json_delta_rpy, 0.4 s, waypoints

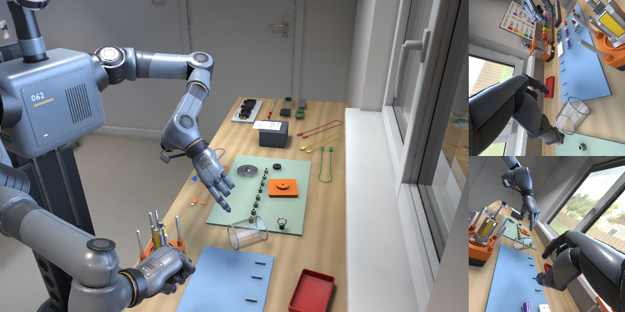R 694 -183 178, 4 49 -87, 8 86 50, 18, tips 17 23 123, 26 70 125, 6 44 75, -13 40 67. L 599 119 165, 34 36 -87, -79 60 -6, 58, tips 16 4 124, 28 -96 125, 6 -44 75, -13 -40 67. Base. Camera 1133 -595 797, -50 71 -49, 83 56 -3

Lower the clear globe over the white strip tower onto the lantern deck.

{"right": {"position": {"x": 0.1, "y": -0.1, "z": -0.1}, "thumb": {"thumb_x": 0.1, "thumb_y": 0.2, "thumb_z": 0.0}, "index": {"index_x": -0.1, "index_y": 0.2, "index_z": 0.0}, "middle": {"middle_x": 0.0, "middle_y": 0.0, "middle_z": 0.6}, "ring": {"ring_x": 0.0, "ring_y": 0.0, "ring_z": 0.5}}, "left": {"position": {"x": 31.2, "y": -6.7, "z": -80.3}, "rotation": {"roll": 16.1, "pitch": -15.2, "yaw": 9.6}, "thumb": {"thumb_x": 0.1, "thumb_y": -0.3, "thumb_z": 0.0}, "index": {"index_x": -0.1, "index_y": -0.2, "index_z": 0.0}, "middle": {"middle_x": 0.0, "middle_y": -0.1, "middle_z": -0.6}, "ring": {"ring_x": -0.4, "ring_y": 0.0, "ring_z": 0.1}}, "base": {"forward": 0.0, "left": 0.1, "turn_left": 0.0}}
